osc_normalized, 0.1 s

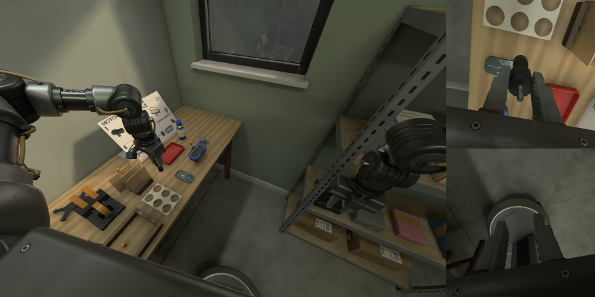R 420 -290 241, 0 0 -100, -34 -94 0, 31. L 460 396 220, -1 0 -100, 23 97 0, 25. Base. Camera 129 20 726, 68 17 -71, 24 -97 0

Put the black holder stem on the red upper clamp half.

[0.000, 0.000, 0.000, 0.000, 0.000, 0.000, 0.44, 0.000, 0.000, 0.000, 0.000, 0.000, 0.000, 1.00, -0.001, 0.000, 0.006]
